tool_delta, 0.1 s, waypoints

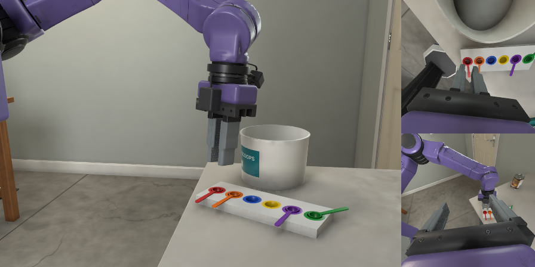R -130 -81 494, 46 38 80, 87 -2 -49, 94. L 31 188 596, -9 99 -7, 64 0 -77, 17. Camera 262, 0 24 97, 100 1 0

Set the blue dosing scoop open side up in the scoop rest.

R500500500 L532501460500499499500
